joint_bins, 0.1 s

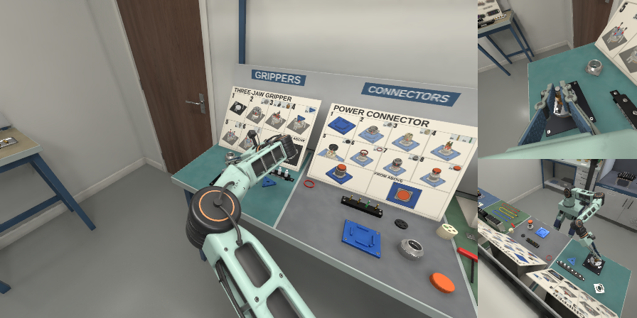R joints -75 75 -82 86 -52 -88 -98, 528 534 121, 9 80 -59, 99 -10 2, 13. Torso joints 333. Base. Camera -5 180 605, 70 41 -59, 51 -86 0

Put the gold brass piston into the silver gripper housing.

128 129 129 128 129 129 128 0 128 128 128 128
